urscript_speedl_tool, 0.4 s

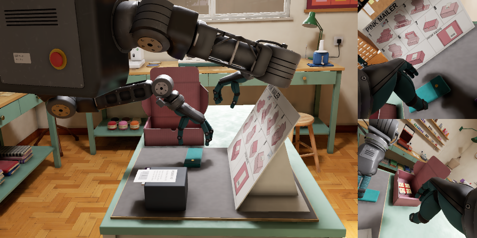R 165 368 1332, -15 98 10, -83 -18 53, 46, tips 15 17 125, 21 78 125, 4 77 125, -12 78 122. L 38 463 1178, -1 100 0, -99 -1 11, 77, tips 15 -1 124, 21 -93 126, 4 -93 125, -13 -94 122. Base. Camera 1362, -1 31 95, 100 3 0

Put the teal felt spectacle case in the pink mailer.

speedl(in_tool([0.000, 0.000, 0.000, 0.00, 0.00, 0.00]), a=5) # right
rq_move(134) # right
set_thumb([0.000, 0.000, 0.000]) # right
set_index([0.000, 0.000, 0.000]) # right
set_middle([0.000, 0.000, 0.000]) # right
set_ring([0.000, 0.000, 0.000]) # right
speedl(in_tool([0.000, 0.004, 0.067, 0.00, 0.00, 0.00]), a=5) # left
rq_move(51) # left
set_thumb([0.000, 0.000, 0.000]) # left
set_index([0.000, 0.000, 0.000]) # left
set_middle([0.000, 0.000, 0.000]) # left
set_ring([0.000, 0.000, 0.000]) # left
set_base([0.000, 0.000, 0.000])
